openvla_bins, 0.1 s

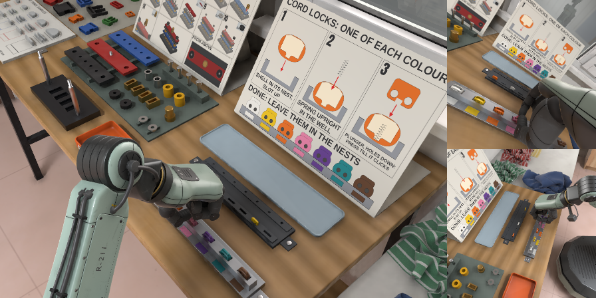R -56 125 833, 1 72 70, 84 -38 38, 0, tips 22 47 128, 26 64 131, 8 53 77, -13 51 68. Base. Camera 713, -1 -72 -70

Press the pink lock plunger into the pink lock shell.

128 128 128 128 128 128 1 128 128 128 128 128 128 128 128 128 128 128 128 128 128 128
